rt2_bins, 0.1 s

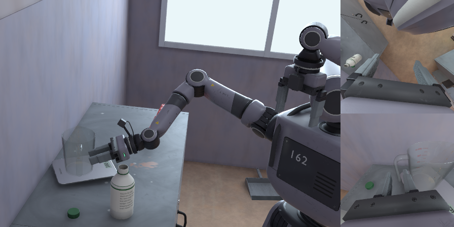R 555 -577 125, 84 -44 -31, -45 -89 3, 32. L 279 -9 453, 0 0 -100, 0 100 0, 94. Camera 1205 535 894, -60 -68 -42, -77 64 8

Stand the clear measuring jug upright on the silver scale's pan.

0 119 133 136 128 128 128 169 128 128 128 128 128 128 0
